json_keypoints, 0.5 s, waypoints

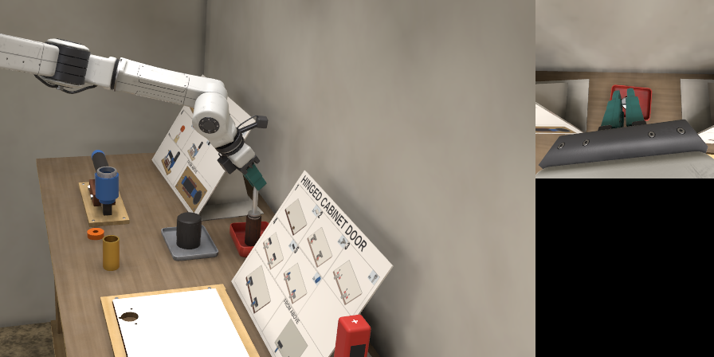R 1044 40 168, 59 3 -81, 6 -100 1, 11. Base. Camera 243 -1468 909, 44 81 -39, 89 -45 7
{"arm": {"points": [973.1, 36.6, 265.2, 1043.1, 55.8, 168.4, 1044.9, 24.7, 168.6]}, "base": [0.0, 0.0, 0.000]}

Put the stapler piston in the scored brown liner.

{"arm": {"points": [973.7, 36.7, 256.7, 1044.0, 50.6, 160.0, 1045.3, 30.2, 160.1]}, "base": [0.0, -0.1, 0.000]}
